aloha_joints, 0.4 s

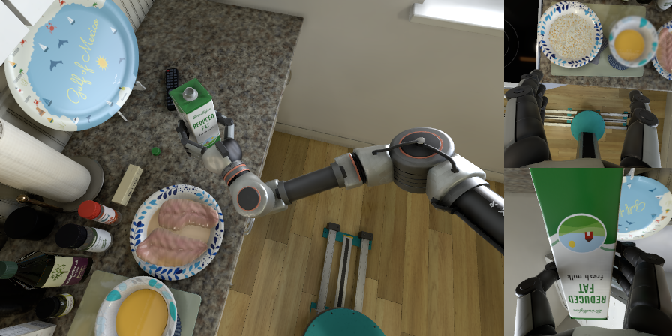R joints 45 54 -70 84 -31 -70 21, 724 -552 194, 77 -64 -1, 64 77 0, 62, tips 0 -42 145, 23 38 146, 0 37 147, -23 36 147. L joints 118 22 -116 103 -94 65 -7, 563 73 241, 43 0 -90, 0 -100 0, 126, tips 0 76 145, 23 -74 147, 0 -74 147, -23 -74 147. Torso joints 820. Camera 505 -274 712, 11 -35 -93, -96 -27 -2
[2.055, 0.379, -2.032, 1.806, -1.649, 1.128, -0.129, 1.00, 0.000, 0.076, 0.145, 0.023, -0.074, 0.147, 0.000, -0.074, 0.147, -0.023, -0.074, 0.147, 0.784, 0.947, -1.226, 1.468, -0.539, -1.229, 0.370, 0.49, 0.000, -0.042, 0.145, 0.023, 0.038, 0.146, 0.000, 0.037, 0.147, -0.023, 0.036, 0.147, 0.820]

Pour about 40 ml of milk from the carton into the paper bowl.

[2.056, 0.381, -2.033, 1.808, -1.650, 1.127, -0.128, 1.00, 0.000, 0.076, 0.145, 0.023, -0.074, 0.147, 0.000, -0.074, 0.147, -0.023, -0.074, 0.147, 0.782, 0.943, -1.236, 1.474, -0.573, -1.227, 0.362, 0.37, 0.000, -0.029, 0.143, 0.023, 0.033, 0.146, 0.000, 0.030, 0.146, -0.023, 0.028, 0.146, 0.821]
